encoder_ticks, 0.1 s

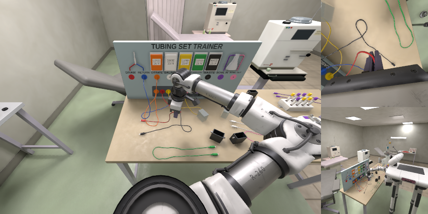R joints 70 99 -85 117 -80 91 156, 663 -82 154, 0 0 -100, -95 31 0, 3. Torso joints 682. Base. Head 0 45. Camera 251 0 626, 71 0 -71, 0 -100 0
2846,3170,1079,3381,1135,3078,3819,3,682,0,0,2048,2048,2561

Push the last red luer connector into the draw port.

2873,3128,1016,3405,1068,3041,3844,5,682,0,0,2048,2050,2560
